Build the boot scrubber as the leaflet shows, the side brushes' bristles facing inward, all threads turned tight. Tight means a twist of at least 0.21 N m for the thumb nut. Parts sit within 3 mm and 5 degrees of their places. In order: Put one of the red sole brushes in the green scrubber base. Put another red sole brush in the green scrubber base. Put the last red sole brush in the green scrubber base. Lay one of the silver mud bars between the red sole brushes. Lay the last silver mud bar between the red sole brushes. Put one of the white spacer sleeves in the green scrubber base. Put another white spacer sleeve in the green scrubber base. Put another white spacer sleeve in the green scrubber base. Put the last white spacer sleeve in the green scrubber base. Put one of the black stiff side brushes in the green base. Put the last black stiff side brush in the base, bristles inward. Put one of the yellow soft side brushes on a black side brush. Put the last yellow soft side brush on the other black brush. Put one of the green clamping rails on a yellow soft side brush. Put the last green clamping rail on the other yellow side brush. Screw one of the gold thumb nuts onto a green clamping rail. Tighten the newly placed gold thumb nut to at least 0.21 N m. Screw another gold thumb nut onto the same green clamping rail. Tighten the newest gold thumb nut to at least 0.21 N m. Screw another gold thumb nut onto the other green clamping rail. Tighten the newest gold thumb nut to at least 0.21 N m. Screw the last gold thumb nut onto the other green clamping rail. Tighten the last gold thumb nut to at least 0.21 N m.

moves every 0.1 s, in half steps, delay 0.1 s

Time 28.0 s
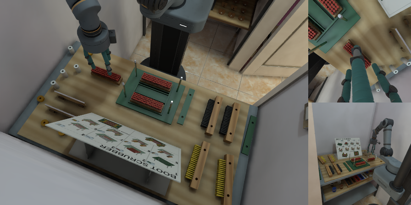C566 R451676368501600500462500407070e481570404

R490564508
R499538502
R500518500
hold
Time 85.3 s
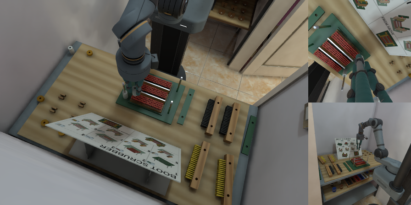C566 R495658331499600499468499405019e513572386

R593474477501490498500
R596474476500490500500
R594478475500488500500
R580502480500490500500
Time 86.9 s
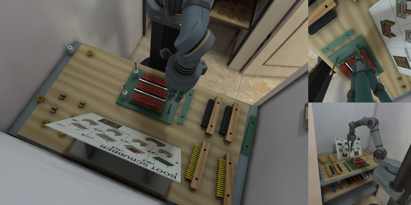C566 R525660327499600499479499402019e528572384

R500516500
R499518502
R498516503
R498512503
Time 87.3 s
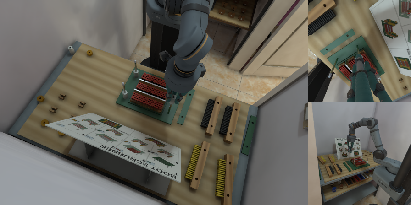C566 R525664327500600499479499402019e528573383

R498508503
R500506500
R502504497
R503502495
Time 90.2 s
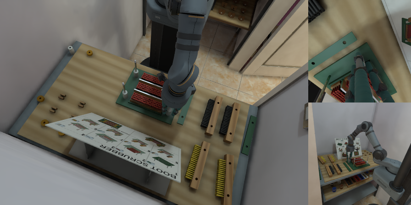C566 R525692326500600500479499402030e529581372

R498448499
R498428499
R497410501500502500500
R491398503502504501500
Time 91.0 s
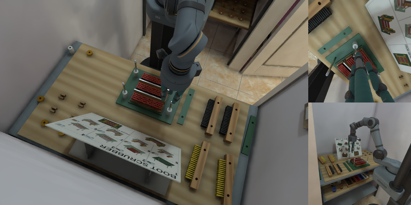C566 R519658329499600499472499404032e524570387

R404474536501532503500
R399498540501534503500
R399516540500536504500
R401526539500534504500
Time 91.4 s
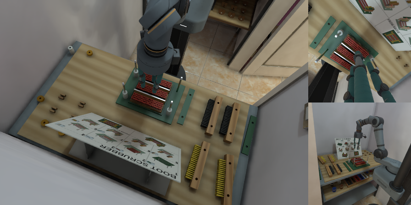C566 R495654338496600499446497416037e515568393

R403532540500534504500e465502506
R403534540500534504500e466504504
R407534545500532504500
R408532550498532503500
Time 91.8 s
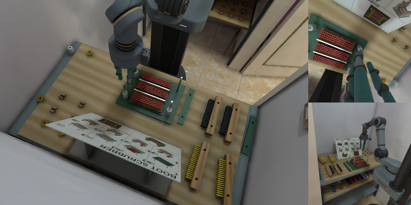C566 R476661345494600500428496430037e506569394

R411532554498534503500
R413532558497534505500
R417532563497532505500
R421530568498532503500
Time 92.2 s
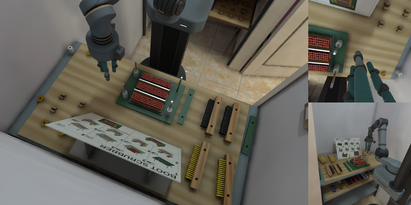C566 R456668358492600499413492451037e496570398

R421530571498530503500
R425532573497530505500
R428530575497530505500
R431528577498530503500
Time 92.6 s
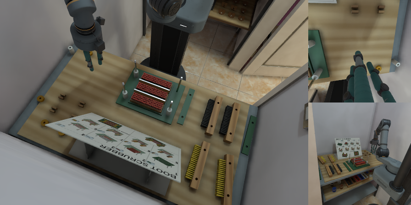C566 R437676376489599499404489476037e486571403

R431530577498530503500
R429530578497530505500
R429530578497530505500
R430528576496530502500
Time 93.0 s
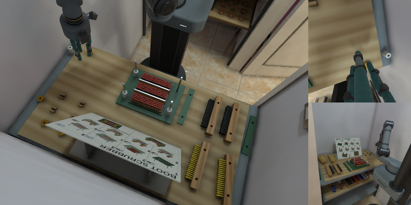C566 R421683393486599500401486499037e474573410

R435528572496528502500
R441526567497526505500
R457518548498518503500
R474510529499512502500
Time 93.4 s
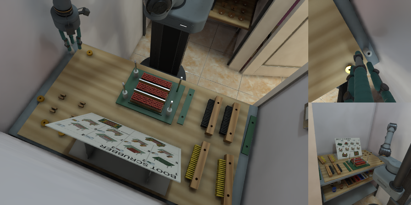C566 R409688406485599500403485517037e463577416

R488504511
hold
R500500500
hold
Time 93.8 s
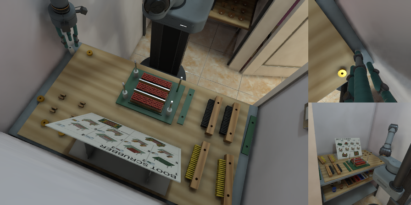C566 R406689409485599500403485521037e462578417

hold
R499496497502504501500
R499492494503512502500
R495486492505520503500
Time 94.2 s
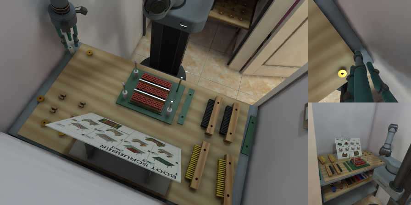C566 R406688408484599502404484525037e462578416

R493484488505524503500
R493500493503518502500
R494518498502508501500
R496518500502504501500
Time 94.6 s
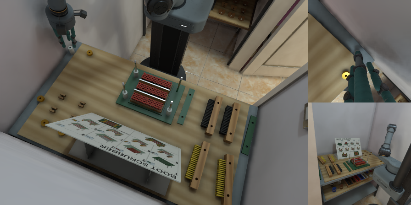C566 R405688407483598506409482536037e462579413

hold
hold
hold
R499508502
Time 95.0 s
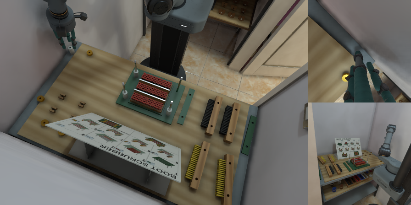C566 R405689407483598507409481537037e462580413

R496518502e495514497
R494530501
R494536501
R494530501
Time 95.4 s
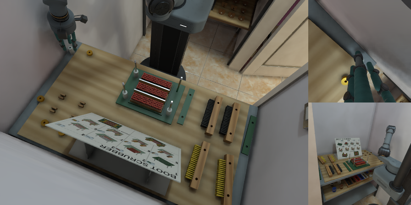C566 R404695407483598507409482537037e459584412

R496520502
R500510500500498500500
hold
hold
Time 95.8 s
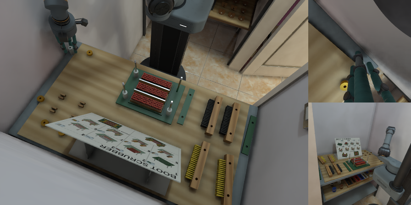C566 R403697407483598507409482536037e458585412

R500498500500500500462
hold
R500500500
hold
hold
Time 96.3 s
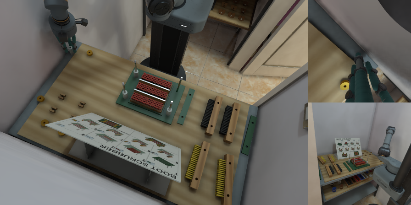C566 R403697407483598507409482536022e458585412

hold
hold
hold
hold
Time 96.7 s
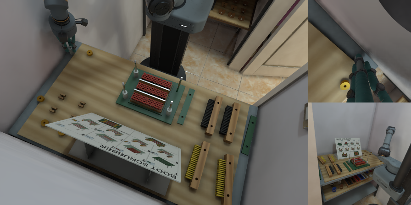C566 R403697407483598507409482536021e458585412

hold
R499488502
R501472498
R515460488
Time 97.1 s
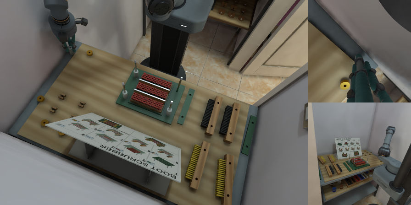C566 R403694407483598507409482536020e459583412

R534454477
R560458458
R579468444
R586474436499500497500
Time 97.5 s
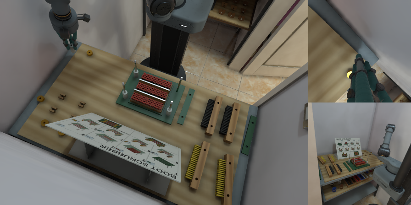C566 R413686400483598506409481537020e472577408

R586474436
R585474438
R587474439
R587474439
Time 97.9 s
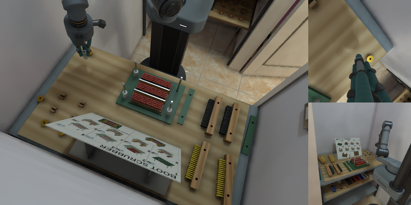C566 R432680386483598506409482537020e488572403

R585474441
R588474445500500496500
R591472447
R595472452
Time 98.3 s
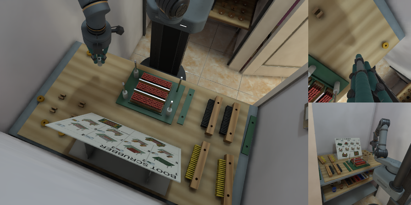C566 R452674374485599506408484537020e503569400

R596474457
R598474463
R599474468499500497500
R602474475
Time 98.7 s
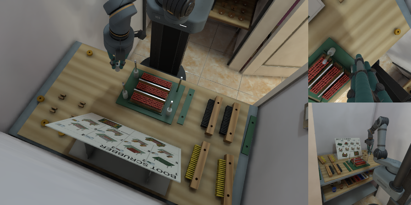C566 R474668365485599506408484537020e517566401

R602472478
R603472480
R603474483499500497500e560496514
R605474484
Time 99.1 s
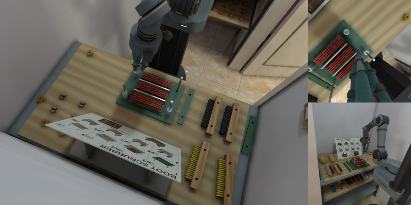C566 R497662360486599506408485537020e531565405

R605474484
R602474485
R601476484499500497500
R597484486
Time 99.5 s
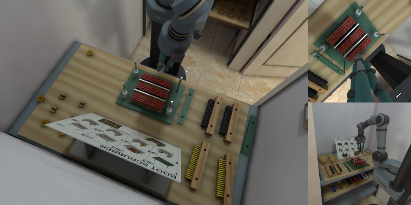C566 R520656357487599505408486537020e541565408

R583496489
R550514492
R517526496
R498518499
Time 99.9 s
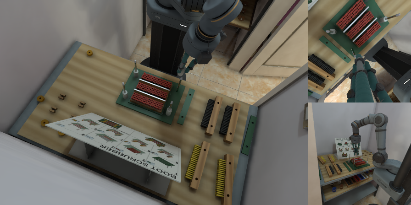C566 R535657355487599506408486536020e546565406

hold
hold
R500500500
hold
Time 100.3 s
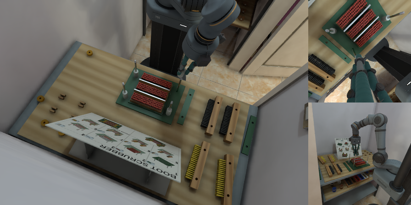C566 R535658355488599505408487537020e546565406

R501504498494500498500
R505508496491500496500
R504506498492500497500
R501506498
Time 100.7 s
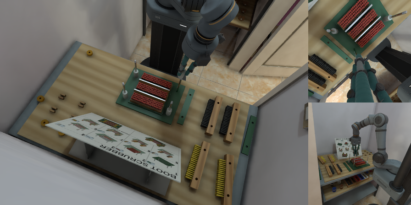C566 R535659354489599501408490537020e546565408

R500512500
R502516501
R503520502
R506526502
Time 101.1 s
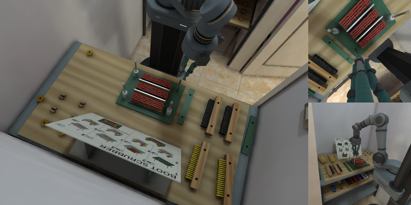C566 R535660354489599499408490537019e546565408

R506532502
R506534502
R502536501
R497536501
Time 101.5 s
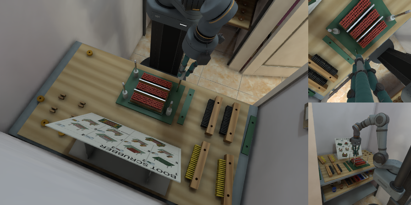C566 R536660354489599498408490537019e546565408

R494536498
R494536498
R497540501
R502542501
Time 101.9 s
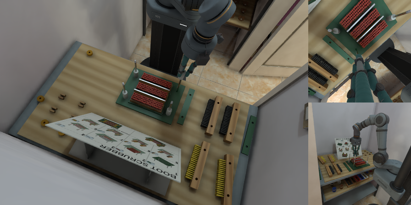C566 R535661354490600499408491537019e546565408

R500504493500500500500
hold
hold
hold
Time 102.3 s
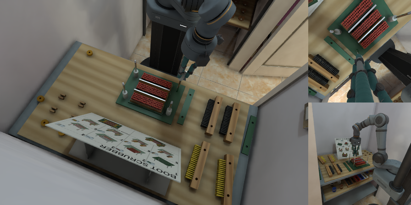C566 R535661353490600498407492537019e546565408

hold
R502500504502500497500
R501498506503502492500
R498494503501502491500
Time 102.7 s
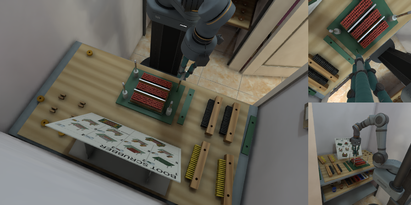C566 R536661354492600499407493537019e545565408

R493492500500500493500
hold
hold
R500500500
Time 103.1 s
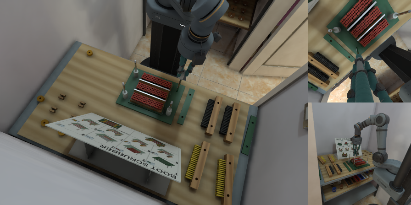C566 R535660354496600499407497537019e543564409

hold
hold
R502500501498500499500
R505500503
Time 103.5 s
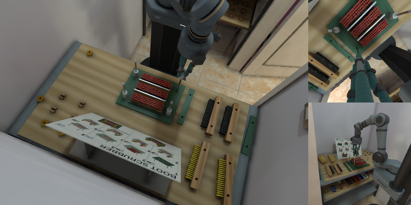C566 R535660354496600499407497537019e543564409

R507500504
R503502502
R502506501
R500508500
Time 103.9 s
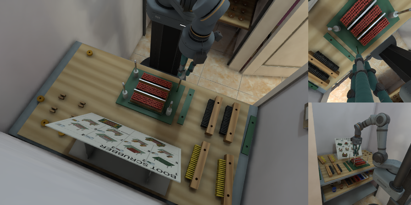C566 R536660354496600498407497537019e544564410

R500512500
R500516500
R498518503
R498516506
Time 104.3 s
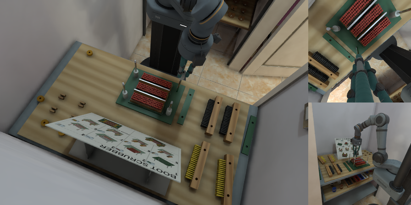C566 R536663354497600498407498537019e544565409

R498512506
R500510504
R499508502
R501508498
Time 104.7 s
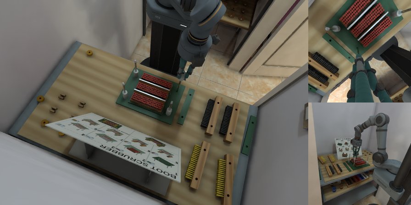C566 R536664355497600497407498537019e544565408

R502508494
R503510492
R500512496
R499510502
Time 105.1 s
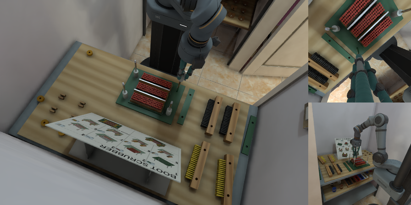C566 R536666354496600499407497538019e544565406

R498504503
hold
hold
R500514500
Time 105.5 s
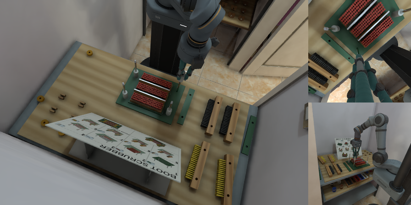C566 R536667354497600498407498538019e544565407

R499530502
R499546502
R500558500
R500564500500500500500
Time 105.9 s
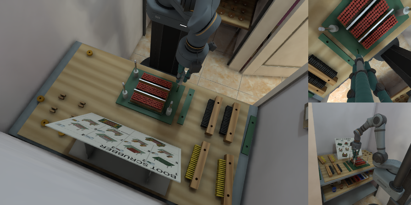C566 R536676354497600498407498537019e543567402

R500564500
R499560502
R500556500
R500544500
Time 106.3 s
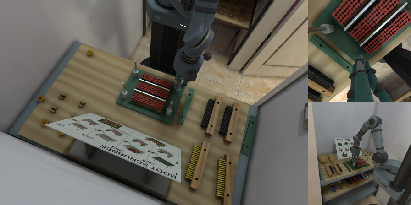C566 R535690354497600498407498538019e542571393

R501528503
R501512503
R500506500500500500515
hold
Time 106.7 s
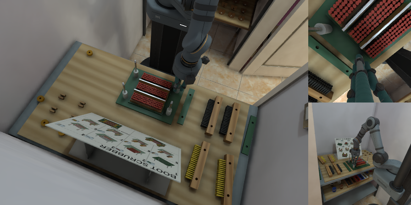C566 R535693354497600498407498538019e542572391

hold
hold
hold
R500506500
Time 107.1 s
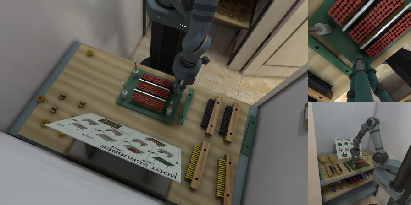C566 R536694354497600498407498538027e542573390

hold
hold
hold
hold
R500486500
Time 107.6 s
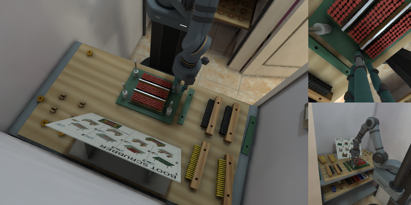C566 R535694354497600498407498538035e542573390

R500468500
R500448500
R500430500
R500412500
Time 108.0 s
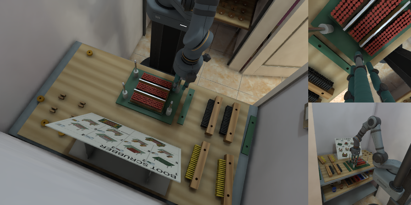C566 R536683354497600498407498538035e543568398

R501400498
R513400487
R529418473503500499540
R551474457503500499540
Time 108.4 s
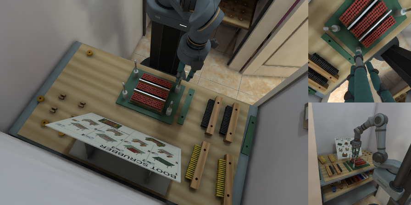C566 R538663353497600497407498537035e544565407

R566532445501500498540
R569564444501500498540
R567574448501500498540
R564576448499500497540
